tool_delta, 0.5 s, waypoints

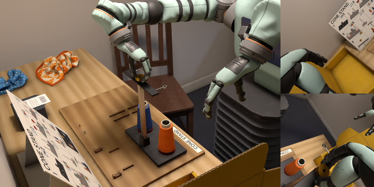R -31 446 787, 1 100 -1, 74 -1 -68, 24, tips 13 20 104, 20 57 106, 6 58 105. L 161 388 537, 0 100 0, 89 0 46, 81, tips 13 10 103, 18 -89 104, 3 -90 105. Base. Camera 747, -3 54 84, 100 6 0

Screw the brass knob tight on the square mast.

R500500502501499492483t501511498i499494499m499495499 L500500500500500500500 B500501500
